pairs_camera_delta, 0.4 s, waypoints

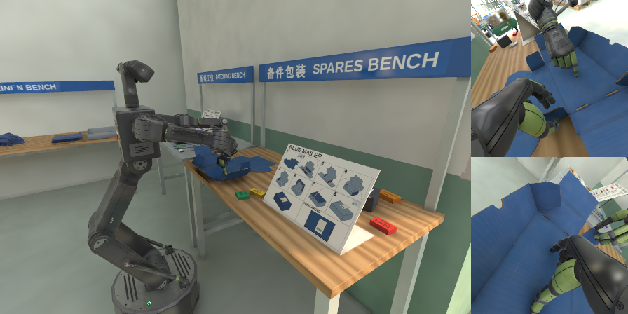R -87 89 1451, 1 93 36, -48 -31 82, 75, tips 15 -19 119, 15 98 125, 6 43 74, -10 40 66, -22 39 60. L -79 -31 1617, -16 97 16, -52 -22 83, 28, tips 15 -26 124, 24 -69 125, 7 -68 125, -10 -40 66, -21 -39 59. Base. Camera 543, -3 -95 -31

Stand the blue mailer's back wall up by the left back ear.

R: position x=-3 y=+16 z=+0 rotation rx=-1.9 ry=-0.1 rz=-0.3 grip=-15 thumb thumb_x=+2 thumb_y=+3 thumb_z=+2 index index_x=+2 index_y=-7 index_z=+2 middle middle_x=+0 middle_y=+0 middle_z=+0 ring ring_x=+0 ring_y=+0 ring_z=+0 little little_x=+0 little_y=+0 little_z=+0 | L: position x=+0 y=+0 z=+1 rotation rx=+0.0 ry=+0.0 rz=+0.0 grip=-11 thumb thumb_x=+0 thumb_y=-6 thumb_z=+0 index index_x=+0 index_y=+6 index_z=+0 middle middle_x=+0 middle_y=+8 middle_z=+0 ring ring_x=+0 ring_y=+0 ring_z=+0 little little_x=+1 little_y=+0 little_z=+0 | base forward=+0 left=+0 turn_left=+0.0
